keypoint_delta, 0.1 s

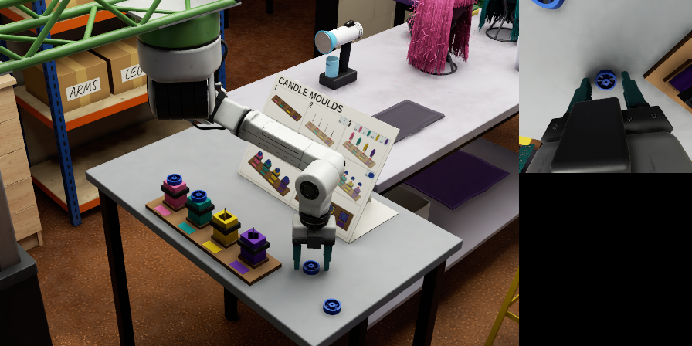R 124 1064 1266, 0 100 0, -100 0 3, 57. Base. Camera 1944, 0 54 84, 100 0 0

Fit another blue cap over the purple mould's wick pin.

R499504500462500502542501499 B500500500
